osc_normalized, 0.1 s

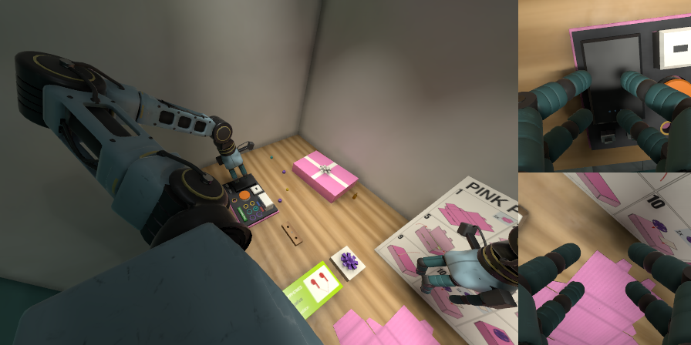R 478 -56 116, 0 0 -100, 65 -76 0, 36, tips 19 -26 131, 19 26 131, -19 26 131, -19 -26 131. L 262 513 64, 21 -4 -98, -14 -99 1, 22, tips 19 20 131, 19 -18 131, -19 -18 131, -19 19 131. Base. Head 60 46. Camera 93 71 563, 35 60 -72, 86 -51 0

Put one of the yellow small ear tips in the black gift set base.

[0.000, 0.000, 0.000, 0.000, 0.000, 0.000, 0.36, 0.000, 0.000, 0.000, 0.000, 0.000, 0.000, 0.000, 0.000, 0.000, 0.000, 0.000, 0.000, 0.021, 0.104, -0.013, -0.026, -0.084, -0.048, 0.66, 0.000, 0.010, 0.006, 0.000, -0.037, 0.011, 0.000, -0.037, 0.011, 0.000, 0.031, 0.017, 0.000, 0.000, 0.000, 0.000, 0.000]
